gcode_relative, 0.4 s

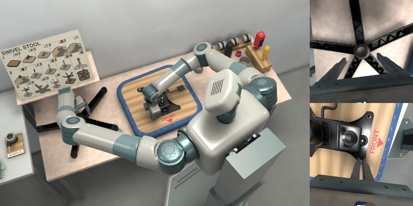R 478 65 75, -1 1 -100, -98 20 1, 9. L 713 419 91, 0 0 -100, 1 -100 0, 122. Base. Camera -286 512 1784, 42 -26 -87, -58 -82 -4

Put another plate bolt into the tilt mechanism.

T1 G91 G1 X0.0 Y0.0 Z0.0 A0.2 B-0.1 C0.0 S24.3
